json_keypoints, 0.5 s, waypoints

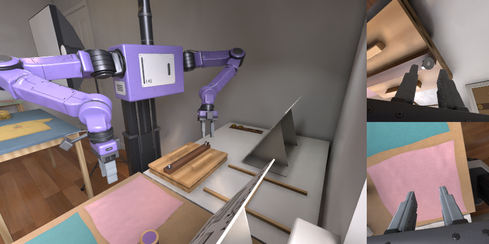R 358 -371 912, 0 0 -100, -100 0 0, 40. L 325 135 883, 25 -27 -93, 55 83 -9, 34. Base. Camera 873 -507 1239, -71 63 -32, 67 74 -3
{"right": {"points": [358.2, -371.1, 1032.4, 388.1, -370.6, 912.4, 328.4, -370.6, 912.4]}, "left": {"points": [295.7, 167.7, 994.7, 340.3, 157.9, 880.4, 310.2, 112.8, 885.5]}, "base": [0.0, 0.0, 0.000]}

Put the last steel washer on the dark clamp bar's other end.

{"right": {"points": [358.3, -371.0, 1032.4, 388.2, -370.7, 912.4, 328.4, -370.7, 912.4]}, "left": {"points": [291.1, 202.6, 974.9, 346.0, 155.5, 875.4, 297.6, 130.6, 875.4]}}
